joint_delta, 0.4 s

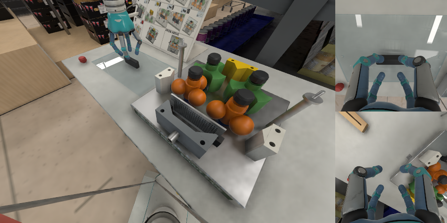R joints 64 82 -65 134 90 -82 8, 324 -303 1017, -1 1 -100, 53 85 0, 54, tips 0 -34 123, 34 0 123, 0 33 123, -34 0 123. L joints 61 44 -65 69 -104 79 -35, 546 286 881, 0 -1 -100, 34 -94 1, 46, tips 0 30 123, 29 0 123, 0 -29 123, -29 0 123. Torso joints 518. Base. Head 15 54. Camera 147 19 1102, 57 15 -81, 26 -97 0

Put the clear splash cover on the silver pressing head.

R476553504496506522408499t500500500i500500500m500500500r500500500 L500500500501500500501501t500500500i500500500m500500500r500500500 B500500500 E500500
